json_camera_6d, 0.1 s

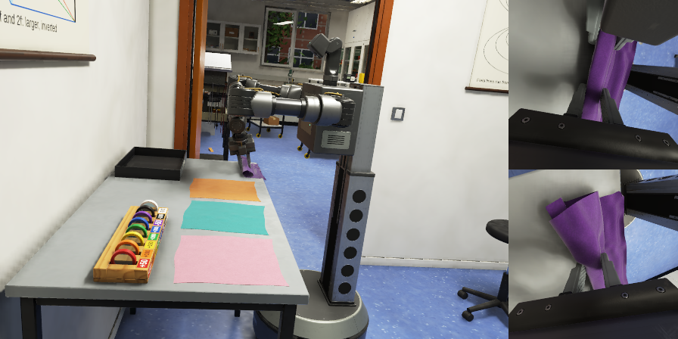R -46 -38 1899, 17 98 4, 99 -17 3, 27. L -40 -16 1816, 14 87 47, 99 -17 2, 26. Base. Camera 464, 9 -97 -25
{"right": {"position": [-0.046, -0.038, 1.899], "rotation": [-0.035, -0.036, 0.999, 0.985, -0.169, 0.029], "gripper": 0.027}, "left": {"position": [-0.040, -0.016, 1.816], "rotation": [-0.099, -0.463, 0.881, 0.985, -0.170, 0.021], "gripper": 0.026}, "base": [0.000, 0.000, 0.000]}

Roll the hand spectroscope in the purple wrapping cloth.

{"right": {"position": [-0.061, -0.039, 1.898], "rotation": [-0.045, -0.032, 0.998, 0.995, -0.088, 0.042], "gripper": 0.022}, "left": {"position": [-0.055, -0.016, 1.815], "rotation": [-0.080, -0.464, 0.882, 0.995, -0.091, 0.043], "gripper": 0.022}, "base": [0.000, 0.000, 0.000]}
